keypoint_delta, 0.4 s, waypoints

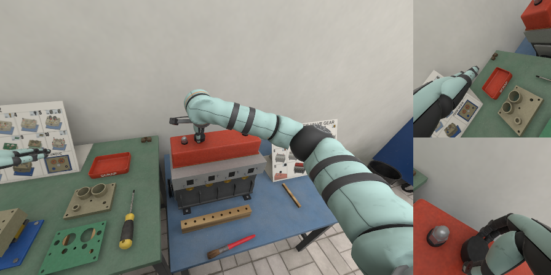R -17 370 470, -1 100 0, 9 0 100, 37, tips 14 15 105, 20 64 106, 5 64 105. L -412 310 214, 0 100 -1, 4 -1 -100, 25, tips 46 -87 63, 22 -120 81, 4 -129 86. Base. Head -14 33. Camera 1417, 2 62 78, 100 -2 0

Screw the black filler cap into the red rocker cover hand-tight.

R499500500496500515508500485t500515497i499490498m500489498 L501500500500499505500499496t500500499 B500500500 E500500
